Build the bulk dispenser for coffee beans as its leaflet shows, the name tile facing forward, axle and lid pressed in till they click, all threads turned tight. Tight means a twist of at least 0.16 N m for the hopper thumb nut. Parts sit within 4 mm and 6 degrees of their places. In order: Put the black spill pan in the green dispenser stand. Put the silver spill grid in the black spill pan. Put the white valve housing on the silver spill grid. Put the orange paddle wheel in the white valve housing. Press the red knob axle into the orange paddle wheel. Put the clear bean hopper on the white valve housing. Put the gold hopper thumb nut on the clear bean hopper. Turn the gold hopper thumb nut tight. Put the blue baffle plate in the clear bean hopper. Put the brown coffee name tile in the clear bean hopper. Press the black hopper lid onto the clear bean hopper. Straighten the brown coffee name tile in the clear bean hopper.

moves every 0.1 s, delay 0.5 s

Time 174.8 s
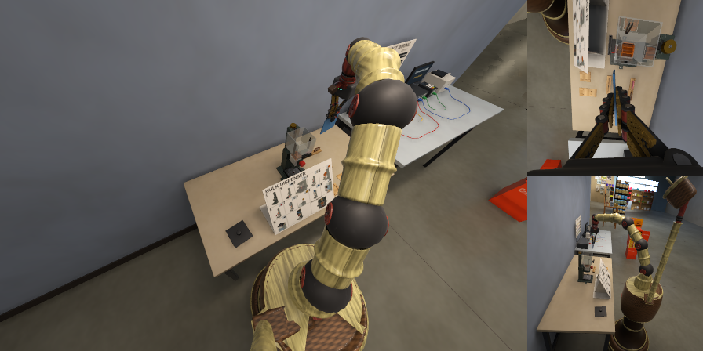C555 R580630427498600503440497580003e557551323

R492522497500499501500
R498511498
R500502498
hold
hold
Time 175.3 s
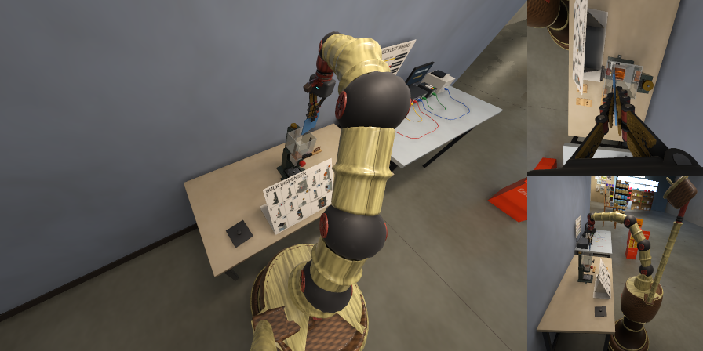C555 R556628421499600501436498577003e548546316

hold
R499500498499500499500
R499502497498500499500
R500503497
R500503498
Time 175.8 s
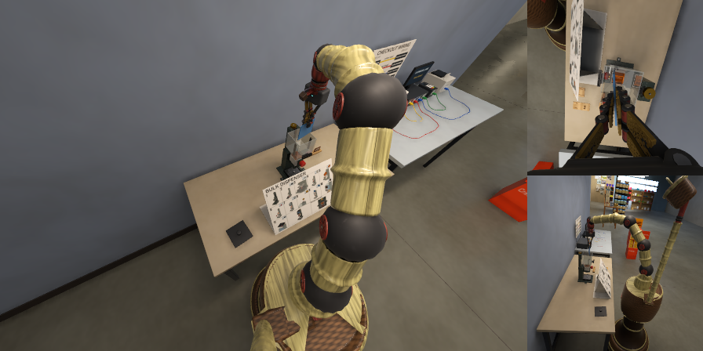C555 R553634420498600501435498576003e546546316

R500504498
R500504498
R499504498
R499503498500501500500
R499503498500503500500
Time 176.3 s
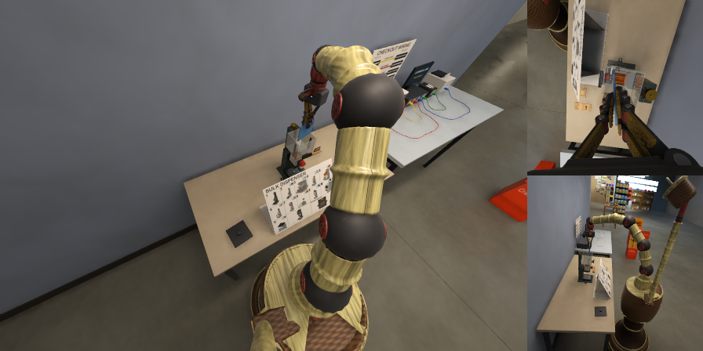C555 R553636420499600499436500576003e546547317

R500501499500506500500
R500501499500507500500
R500500499500507500500
R499501498500507500500
R499500498500508499500
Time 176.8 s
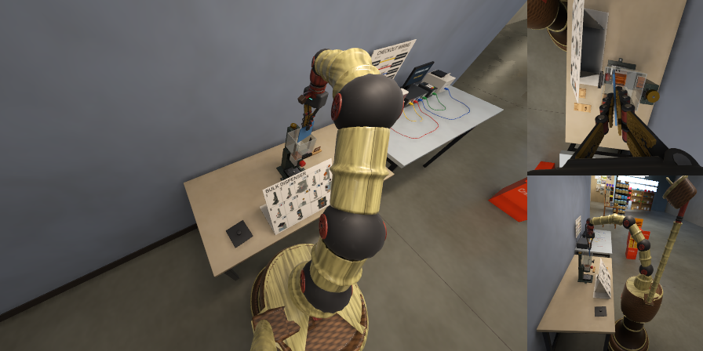C555 R553638420499600499436500577003e546547317

R499500498500508499500
R499500499501507500500
R499502499
R500503498
R500503498
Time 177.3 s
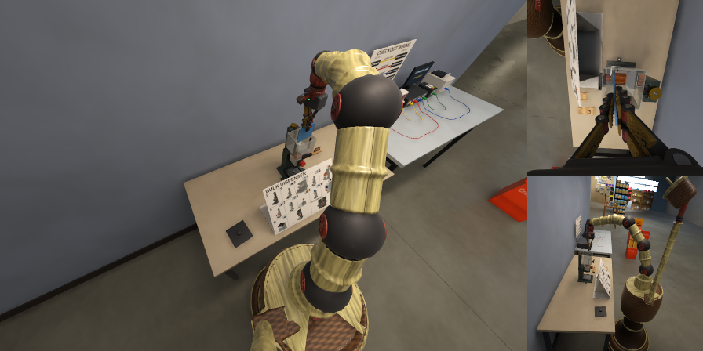C555 R553640420499600499445500583003e546548318

R500504499
R499504499
R499504498
R499504498
R500504498
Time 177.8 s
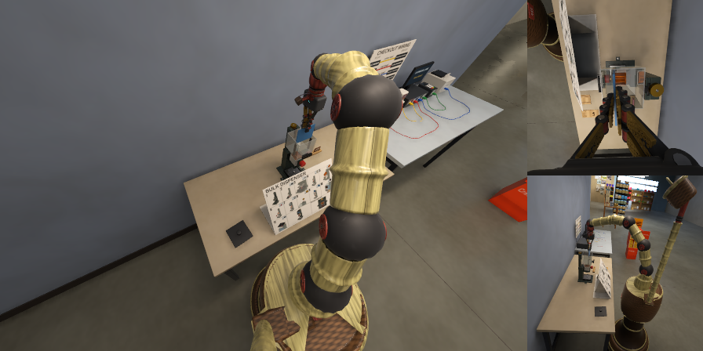C555 R553642420499600500453500588003e546548318

R500504498
R500504498500501500500
R499504499
R499504499
R499504498
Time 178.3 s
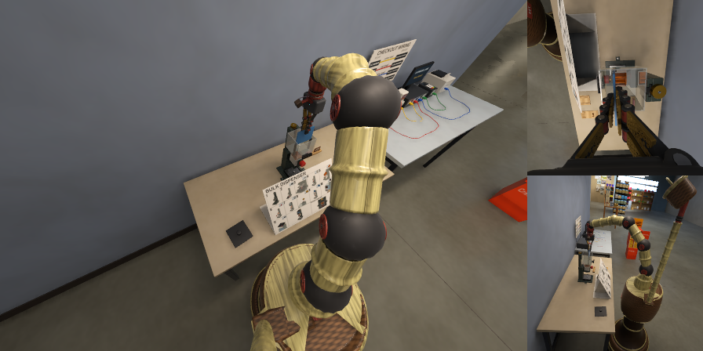C555 R553644420499600500453500588003e546548318

R500504498
R500504498
R499504499
R499504499
R499504499
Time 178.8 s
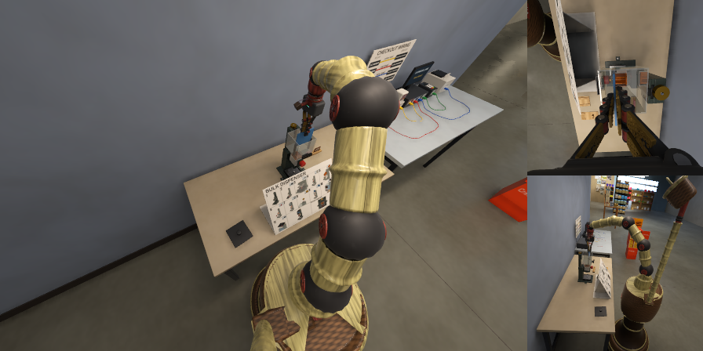C555 R553647420499600500454500589003e546549319

R500504498
R500504498
R500503498
R499504498
R499504499
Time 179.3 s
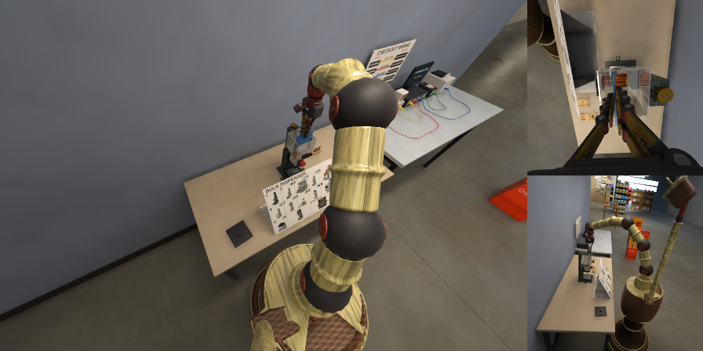C555 R553651420499600500453500589003e546550320

R499504499
R500504499
R500504498
R500504498
R499504498
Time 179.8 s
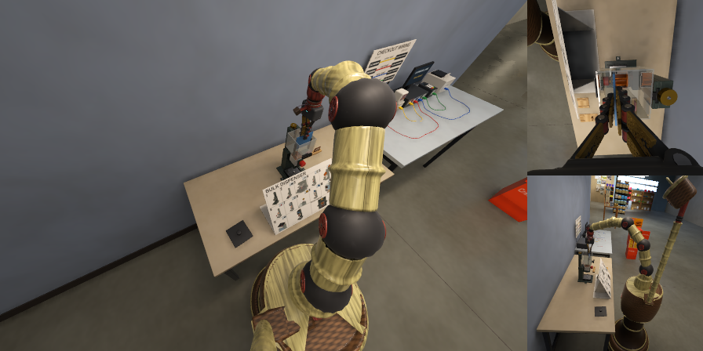C555 R553653420499600500453500589003e547550320

R499504498
R499504499
R499503499
R500503499
R500504498
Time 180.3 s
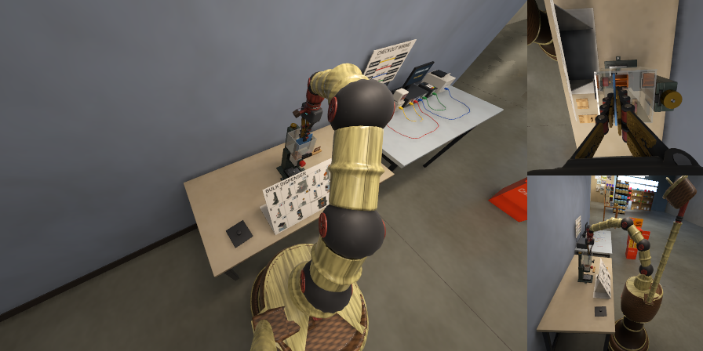C555 R553657420499600500453500589003e547551321

R500504498
R499504498
R499503499
R499504499
R500498499
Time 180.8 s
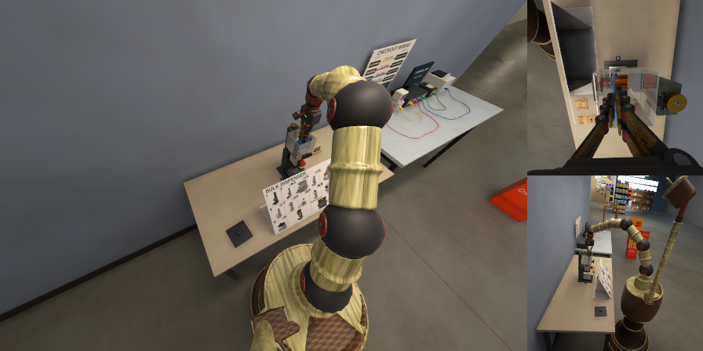C555 R553659420499600500453500589003e547552322

hold
hold
R499498498
hold
hold
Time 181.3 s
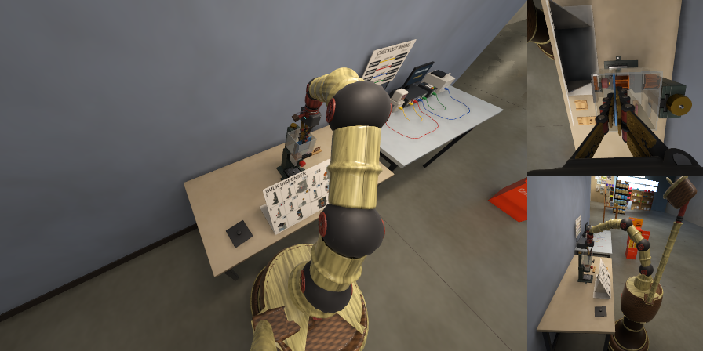C555 R553662420499600500453500589003e547553323

R500498498500500500510
R500498498500500500508
hold
hold
hold
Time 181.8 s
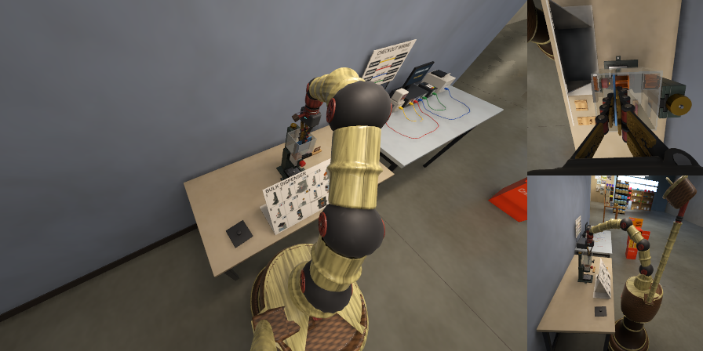C555 R553661420499600500453500589003e547553322

hold
R499494499
R499483499
R500472499
R500465499
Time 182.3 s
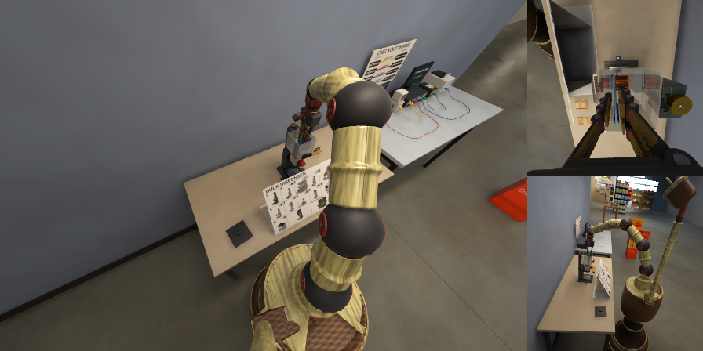C555 R553661420499600500453500589014e547552322

R503464500
R507463503499502501500
R518465509498507504540
R534472518496514509540
R548484525495520514540
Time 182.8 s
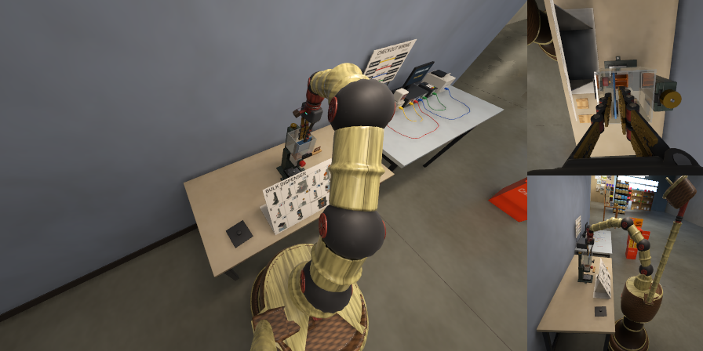C555 R553654420499600500453499589014e547551321

R555501529495523517540
R556515529496524518540
R552526528498525518540
R546533526500525517536
R540540524502525517500
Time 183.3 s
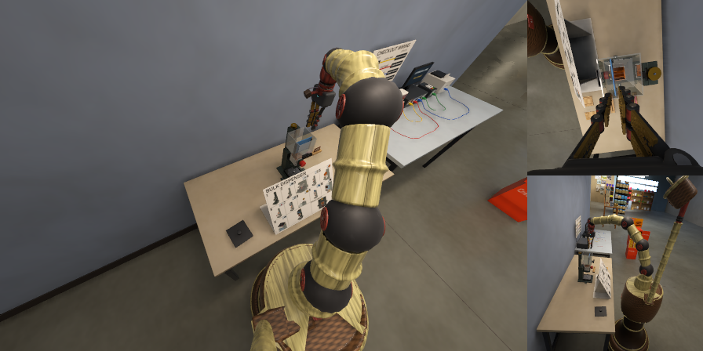C555 R563638425491600497466499594014e552551323

R536546523503526517500
R533551522505526518500
R528555520507526517500
R523558518508526516500
R518560516509526515500
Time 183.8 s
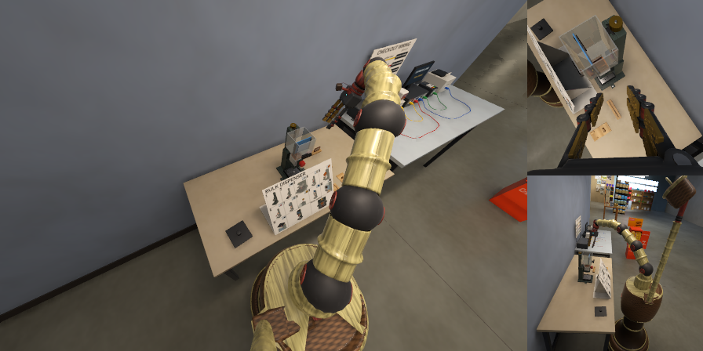C555 R588649439461592503507500600052e573573339

R515562514511526515500
R512564513512526514500
R509565511513526512500
R506563509513525510500
R504559505511522508500
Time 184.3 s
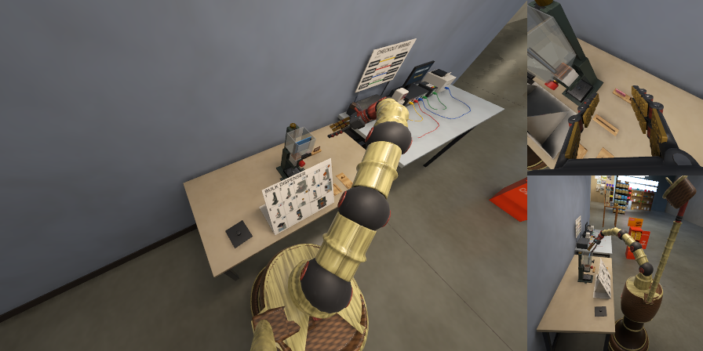C555 R603676451443575532549500587066e590591342

R502551503509517506500
R500539502506512503500
R499525501504507502500
hold
R500503497
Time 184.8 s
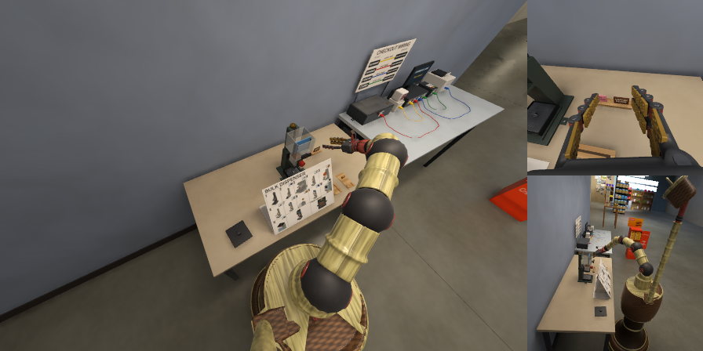C555 R608708458449552569580500560066e597605341

R500497499
hold
R497501502
R494506508
R490511514
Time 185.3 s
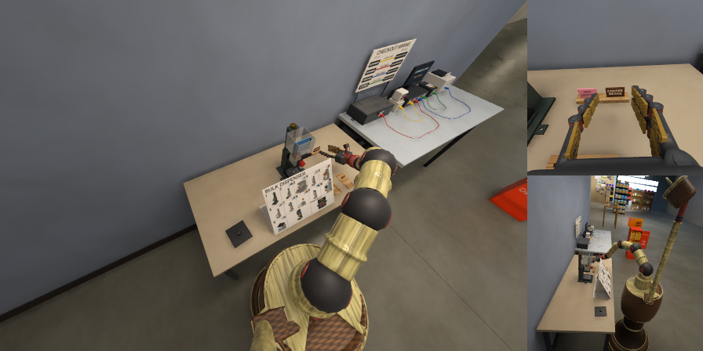C555 R608723459457544579588500548066e597618341

R487515518
R487514517
R489510514
R493507510
R494506508
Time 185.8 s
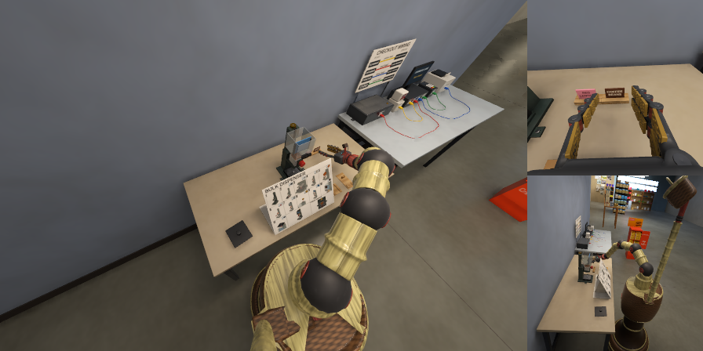C555 R607724462457544579588500548066e597620343

R494505508
R493505509
R494504507
hold
hold
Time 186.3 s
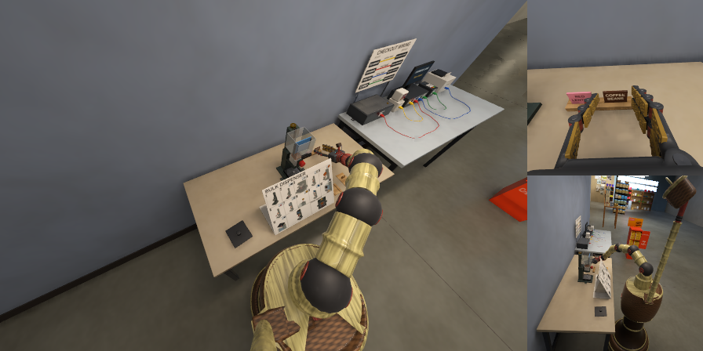C555 R603731469457544579588500548066e594629347

hold
hold
R499498499501500500494
R499497500501500500460
R500497499500500500460
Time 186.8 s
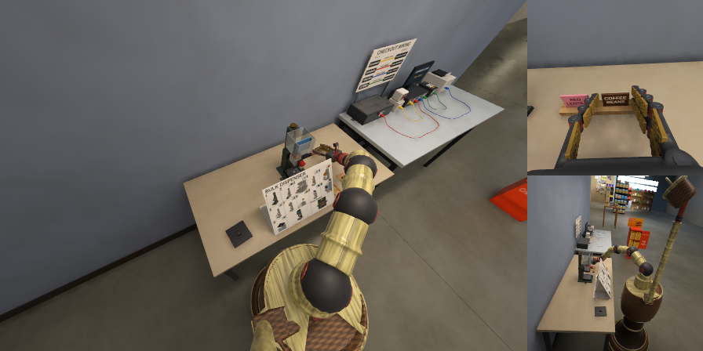C555 R600734473457544579588500548066e592634349

R500497499500500500460
R499498498500500500460
R499498499500500500460
R499498499500500500490
R499498499500500500490
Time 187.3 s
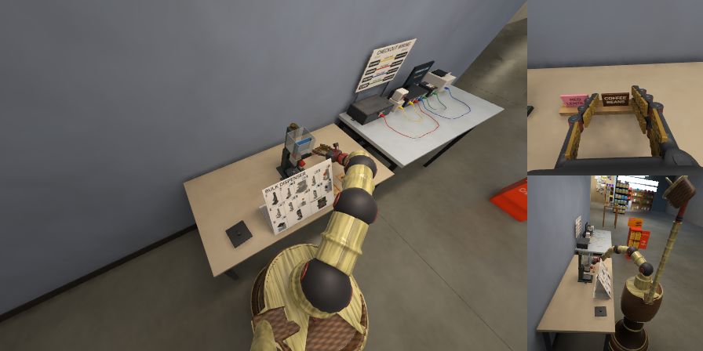C555 R600734473457543579588499548065e592634349

R499498498500500500490
R499496498
R499487498
R499476499
R499471499
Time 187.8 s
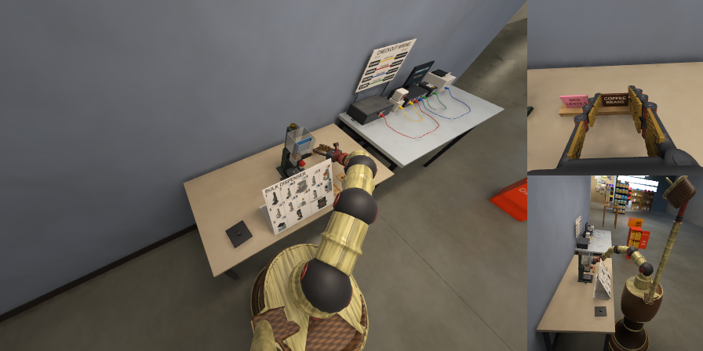C555 R600734473457543579588500548053e592634349

R499475499
R499486499500500500500
hold
R499499498
hold
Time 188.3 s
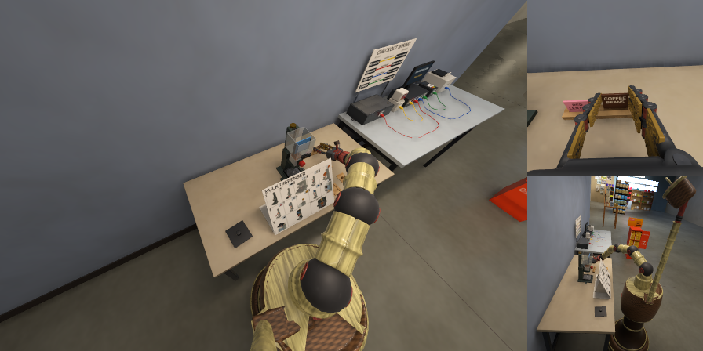C555 R600728473457543579588500548052e592630348

R499495497
R499485494
R499472489
R500458480
R499451470
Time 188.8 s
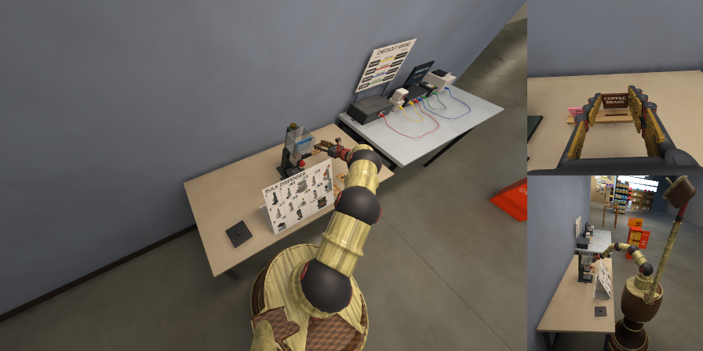C555 R600724473457544579588500548052e592625348

R498447463
R496447458
R494450455
R493452453
R491454452
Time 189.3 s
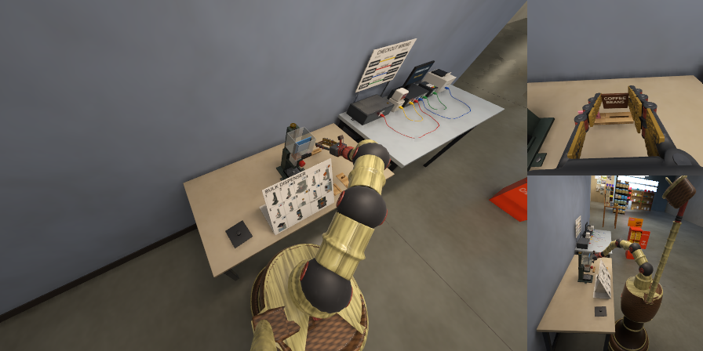C555 R600713467458543580588499547052e591615345

R488455450
R486457449
R483458449
R479461449
R475464449
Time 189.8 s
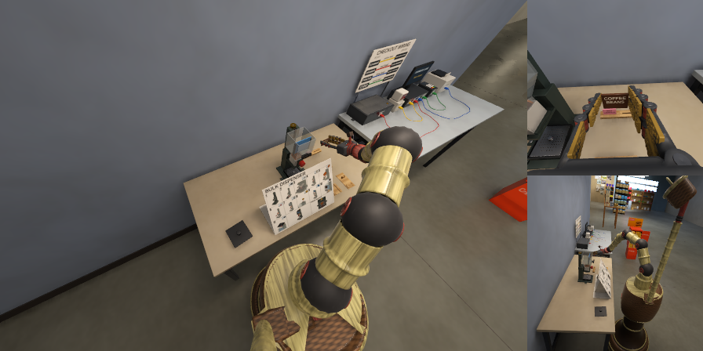C555 R598688446459543580589499546052e588585330

R468470449
R461476452
R455486459
R452495468
R457503482
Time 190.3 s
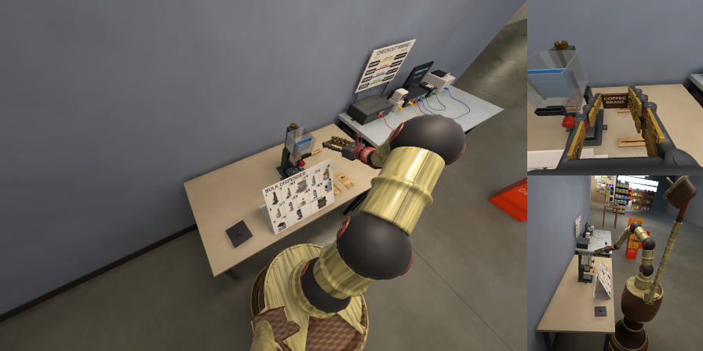C555 R590668421458543580589499546052e579562311

R466508495
R479509506
R487508511500500500500
R494503508
hold
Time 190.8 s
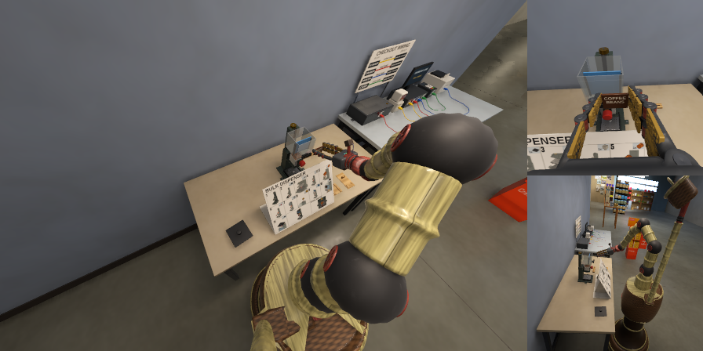C554 R570660401458543580588499547052e565549293

hold
R499498498
hold
hold
hold
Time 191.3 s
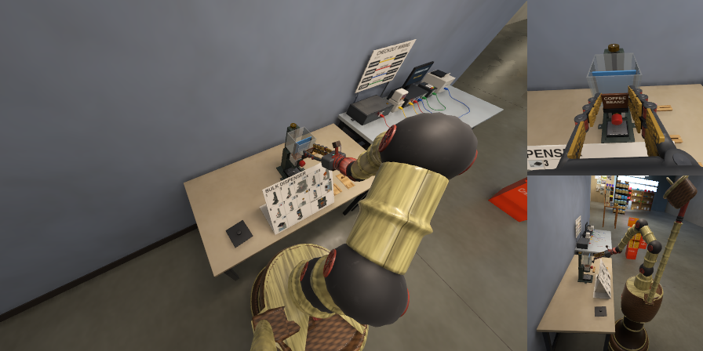C555 R561665404458544579588499547052e562550295

hold
R499498499
R498499501
R497501502
R497501503
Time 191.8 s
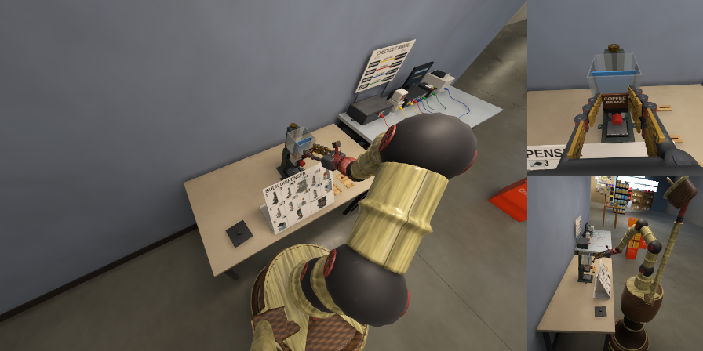C554 R561665404458544579588499547052e562550295

R498501503
R499502501
R499503499
R499503498
R499503499
R499504499
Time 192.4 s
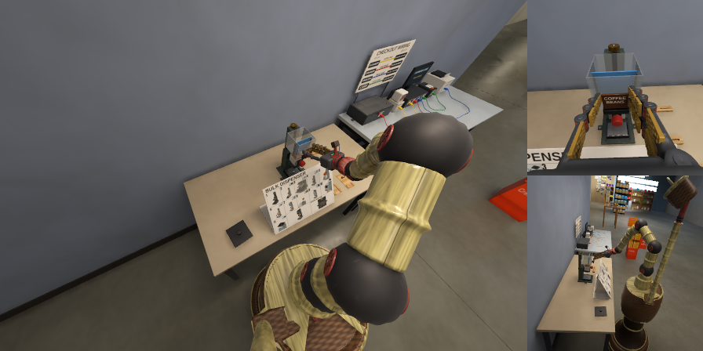C554 R561665406458543579588499547052e562551296

R500504499
R500503498
R499503498
R499503498
R499503499
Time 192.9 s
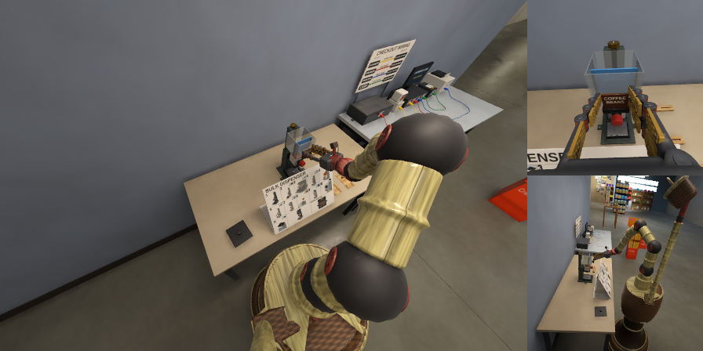C554 R560668406458544579588499547052e562552298

R499504499
R499498499
hold
hold
hold
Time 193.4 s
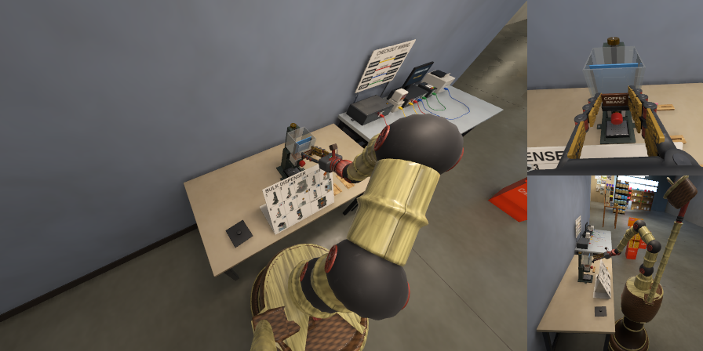C554 R560670406458543580588499547052e563554299

hold
hold
R500498498500500500511
hold
hold
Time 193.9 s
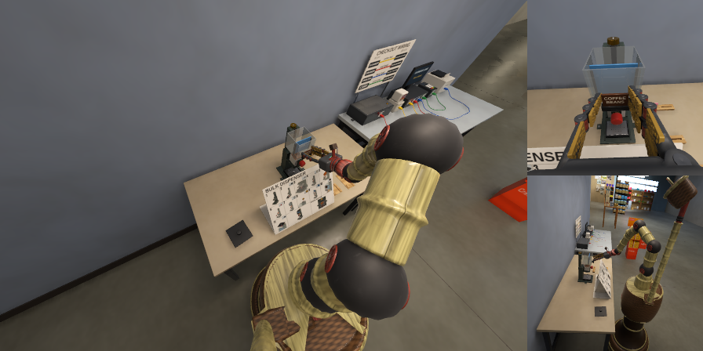C554 R560670406458543580588499547052e563553299

hold
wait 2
R500497496
R505492487
R510486478
R512481473
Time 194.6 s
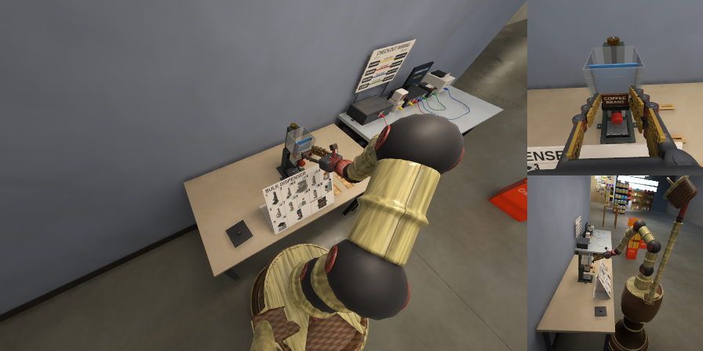C554 R560670406458544579588499547060e563553299

R508479470499499499500
R500474467498496499500
R488469463497492498500
R473470458495487497500
R459474454493482496500
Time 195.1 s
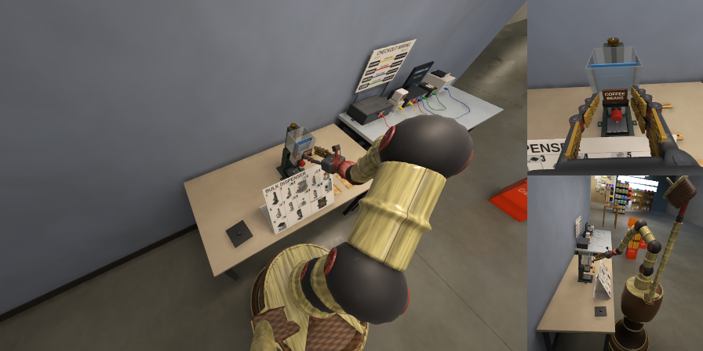C555 R563668402458543580588499547064e563551295

R450482454493479495500
R446488456493479494500
R443495458493479494500
R442499459494479494500
R442504459494478494500
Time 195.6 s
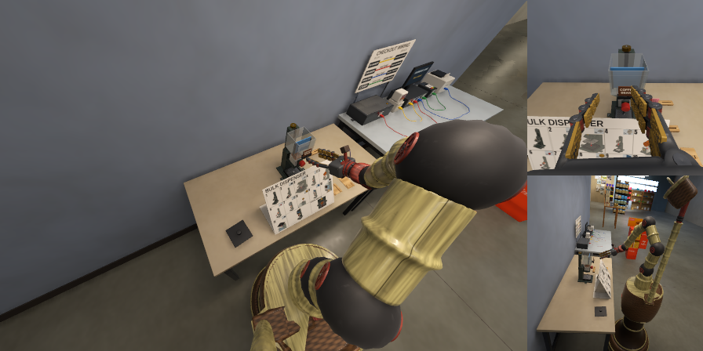C554 R560655385452548574583499555064e556541279

R443508460495478493500
R444513462496479493500
R444519463496479493500
R446524464496479493500
R449530465497479492500
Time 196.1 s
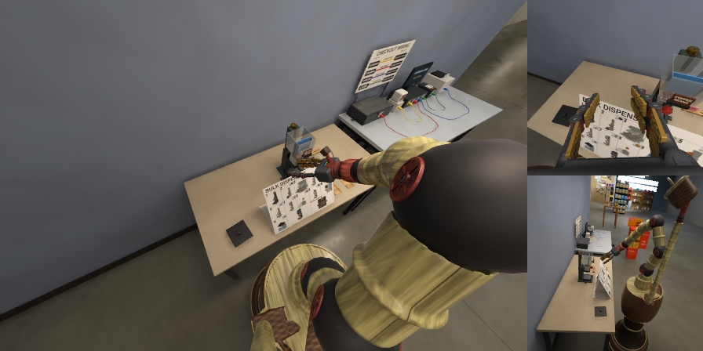C554 R534651363437561548560499580064e545535264

R452535468498480492500
R455541470499480492500
R460547474499480492500
R465553477500480492500
R471557481501480492500
